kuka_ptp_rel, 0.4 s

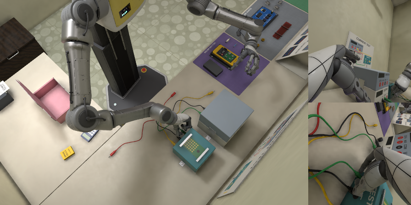R joints 41 57 -85 104 18 -31 -1, 586 -243 33, 46 -30 -84, 18 95 -24, 8, tips 17 33 123, 18 68 124, 7 47 75, -11 44 66. L joints 27 19 5 61 117 -76 -50, 652 156 166, -10 -95 -30, -68 29 -67, 104, tips 9 10 133, 25 -112 135, 6 -113 135, -11 -113 131. Torso joints 864. Camera 758 -590 1234, -30 30 -91, 81 59 -7

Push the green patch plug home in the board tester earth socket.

R: PTP_REL {A1 -3.17, A2 -0.11, A3 1.72, A4 -0.13, A5 -6.98, A6 1.09, A7 -0.86}
R: GRIP(0.0)
R: SET_thumb({thumb_x 0.7, thumb_y 8.1, thumb_z 0.0})
R: SET_index({index_x 1.2, index_y -5.7, index_z 0.1})
R: SET_middle({middle_x -1.0, middle_y 0.0, middle_z 3.7})
R: SET_ring({ring_x 0.1, ring_y -0.2, ring_z 4.4})
L: PTP_REL {A1 0.19, A2 -0.01, A3 0.06, A4 -0.46, A5 0.01, A6 -0.15, A7 -0.18}
